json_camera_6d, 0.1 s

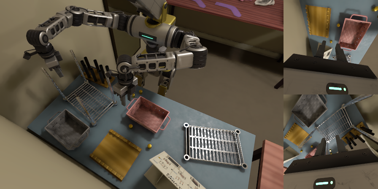R -423 -115 816, 0 55 83, -49 -73 48, 32. L -73 31 765, -3 72 70, 63 -53 57, 32. Base. Camera 986, -2 -57 -82
{"right": {"position": [-0.423, -0.115, 0.816], "rotation": [-0.874, 0.403, -0.270, -0.485, -0.731, 0.480], "gripper": 0.032}, "left": {"position": [-0.073, 0.031, 0.765], "rotation": [-0.776, -0.456, 0.436, 0.630, -0.528, 0.570], "gripper": 0.032}, "base": [0.000, 0.000, 0.000]}

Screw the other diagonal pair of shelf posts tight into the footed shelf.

{"right": {"position": [-0.448, -0.124, 0.825], "rotation": [-0.587, 0.671, -0.453, -0.809, -0.493, 0.319], "gripper": 0.032}, "left": {"position": [-0.095, 0.021, 0.771], "rotation": [-0.961, -0.213, 0.177, 0.275, -0.645, 0.713], "gripper": 0.032}, "base": [0.000, 0.000, 0.000]}
